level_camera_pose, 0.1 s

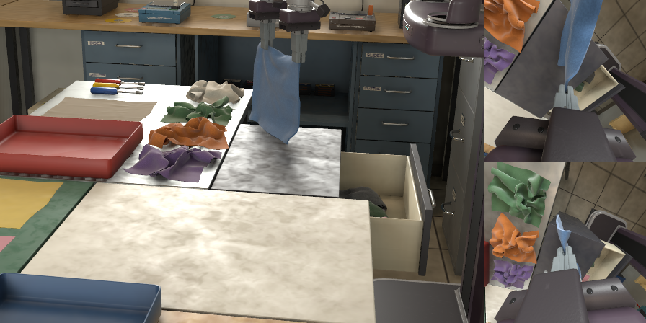R 75 425 2105, -1 100 2, 91 0 41, 4. L 151 423 1939, 1 100 1, 91 -1 42, 3. Base. Camera 1456, 1 34 94, 100 -2 0
R519606776499600502591500541004 L538606735501600501591499542003 B500500500

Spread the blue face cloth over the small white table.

R520603778501600502595499530003 L534603735500600500595500530006
